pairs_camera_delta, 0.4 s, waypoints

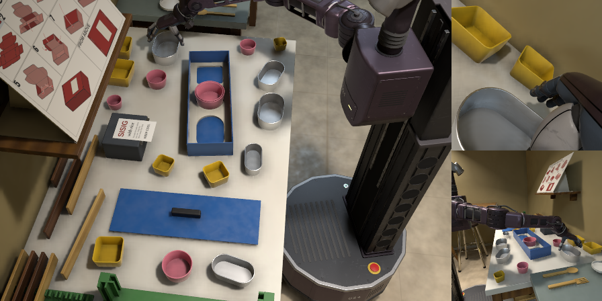R -208 -377 1721, -9 65 76, -99 -14 1, 81, tips 13 -18 99, 17 96 101, 4 97 102, -10 97 98, -23 92 83. Base. Camera 1196, 0 -61 -79

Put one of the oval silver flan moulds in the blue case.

position x=+0 y=+12 z=+15 rotation rx=-0.5 ry=+0.0 rz=+0.0 thumb thumb_x=+0 thumb_y=+0 thumb_z=+0 index index_x=+0 index_y=+3 index_z=-2 middle middle_x=+0 middle_y=+0 middle_z=+0 ring ring_x=+0 ring_y=+0 ring_z=+0 little little_x=-1 little_y=+2 little_z=-2 | base forward=+0 left=+0 turn_left=+0.0
